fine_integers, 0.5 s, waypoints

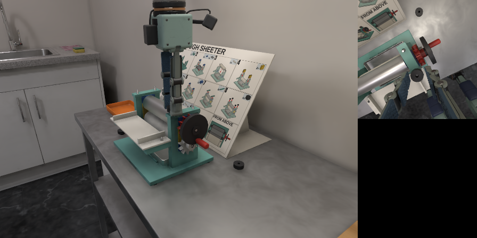R 452 61 984, 0 0 -100, -22 -98 0, 36. Base. Camera 186 -389 1171, 49 78 -40, 84 -54 -2
45177,6121,98443,31202,-3412,34,3566,0,0,0

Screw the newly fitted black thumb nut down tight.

45198,6107,98446,30810,-6049,40,0,-6,9,0
